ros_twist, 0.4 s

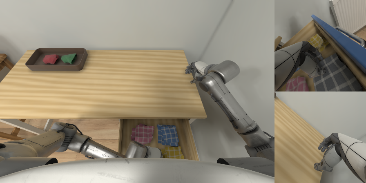R 590 -319 991, 16 2 -99, 98 14 17, 51, tips 13 17 134, 25 84 135, 7 84 135, -11 84 132. L 183 -93 703, 0 4 -100, -1 100 4, 27, tips 15 -29 134, 25 -73 135, 6 -72 135, -11 -71 131. Base. Head 0 56. Camera 125 -2 1522, 56 0 -83, 0 -100 0

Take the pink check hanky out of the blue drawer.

right_twist: {linear: {x: 0.000, y: 0.000, z: 0.000}, angular: {x: 0.00, y: 0.00, z: 0.00}}
right_gripper: {position: 0.051}
right_thumb: {thumb_x: 0.000, thumb_y: 0.000, thumb_z: 0.000}
right_index: {index_x: 0.000, index_y: 0.000, index_z: 0.000}
right_middle: {middle_x: 0.000, middle_y: 0.000, middle_z: 0.000}
right_ring: {ring_x: 0.000, ring_y: 0.000, ring_z: 0.000}
left_twist: {linear: {x: 0.001, y: -0.013, z: 0.003}, angular: {x: -0.21, y: 0.01, z: 0.00}}
left_gripper: {position: 0.028}
left_thumb: {thumb_x: 0.000, thumb_y: 0.000, thumb_z: 0.000}
left_index: {index_x: -0.001, index_y: 0.003, index_z: 0.000}
left_middle: {middle_x: 0.000, middle_y: 0.000, middle_z: 0.000}
left_ring: {ring_x: 0.000, ring_y: 0.000, ring_z: 0.000}
cmd_vel: {linear: {x: 0.000, y: 0.000}, angular: {z: 0.000}}
head: {pan: 0.00, tilt: 0.00}
